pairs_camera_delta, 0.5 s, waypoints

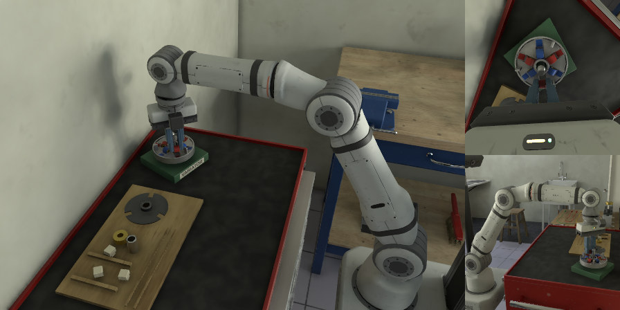R -145 -25 1045, 0 78 62, 93 -22 28, 14. Base. Camera 708, 0 -78 -62

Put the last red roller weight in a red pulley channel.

position x=+0 y=+9 z=+7 grip=-4 | base forward=+0 left=+0 turn_left=+0.0
